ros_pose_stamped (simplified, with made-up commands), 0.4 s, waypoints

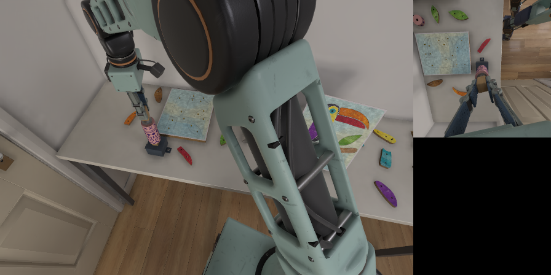R 275 520 238, 0 1 -100, -88 -47 0, 23. Base. Camera -16 165 720, 49 23 -84, 43 -90 0
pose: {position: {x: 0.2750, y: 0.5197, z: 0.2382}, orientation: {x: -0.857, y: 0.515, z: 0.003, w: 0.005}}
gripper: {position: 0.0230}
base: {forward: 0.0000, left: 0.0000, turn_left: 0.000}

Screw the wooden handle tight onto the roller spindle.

pose: {position: {x: 0.2748, y: 0.5194, z: 0.2380}, orientation: {x: -0.856, y: 0.517, z: 0.000, w: 0.003}}
gripper: {position: 0.0392}
base: {forward: 0.0000, left: -0.0003, turn_left: 0.000}
